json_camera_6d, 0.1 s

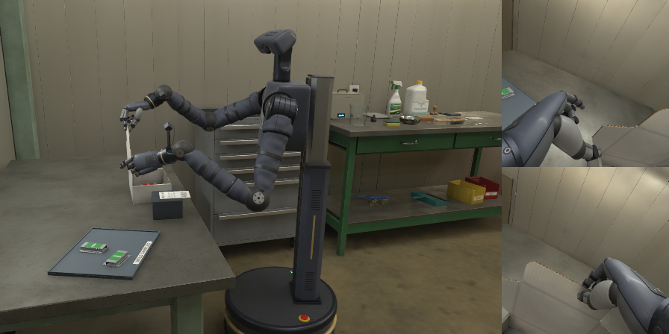R -516 -164 1763, -27 96 -6, -88 -27 -40, 0, tips 15 39 125, 16 55 126, 6 44 74, -10 40 66, -21 39 60. L -434 -8 1571, -57 24 79, 78 -15 61, 54, tips 15 0 124, 15 -94 125, 6 -44 74, -10 -40 66, -22 -39 59. Base. Camera 632, 3 -96 -27
{"right": {"position": [-0.516, -0.164, 1.763], "rotation": [0.400, 0.052, -0.915, -0.876, -0.270, -0.399], "gripper": 0.000, "thumb": [0.015, 0.039, 0.125], "index": [0.016, 0.055, 0.126], "middle": [0.006, 0.044, 0.074], "ring": [-0.010, 0.040, 0.066], "little": [-0.021, 0.039, 0.060]}, "left": {"position": [-0.434, -0.008, 1.571], "rotation": [-0.265, -0.958, 0.106, 0.778, -0.148, 0.610], "gripper": 0.054, "thumb": [0.015, 0.000, 0.124], "index": [0.015, -0.094, 0.125], "middle": [0.006, -0.044, 0.074], "ring": [-0.010, -0.040, 0.066], "little": [-0.022, -0.039, 0.059]}, "base": [0.000, 0.000, 0.000]}

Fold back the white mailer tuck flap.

{"right": {"position": [-0.516, -0.163, 1.763], "rotation": [0.400, 0.052, -0.915, -0.876, -0.270, -0.399], "gripper": 0.000, "thumb": [0.016, 0.050, 0.120], "index": [0.018, 0.043, 0.121], "middle": [0.006, 0.044, 0.071], "ring": [-0.010, 0.040, 0.063], "little": [-0.020, 0.039, 0.057]}, "left": {"position": [-0.435, -0.008, 1.571], "rotation": [-0.266, -0.958, 0.106, 0.778, -0.148, 0.610], "gripper": 0.054, "thumb": [0.015, 0.001, 0.124], "index": [0.016, -0.094, 0.125], "middle": [0.006, -0.043, 0.073], "ring": [-0.010, -0.040, 0.066], "little": [-0.021, -0.039, 0.059]}, "base": [0.000, 0.000, 0.000]}
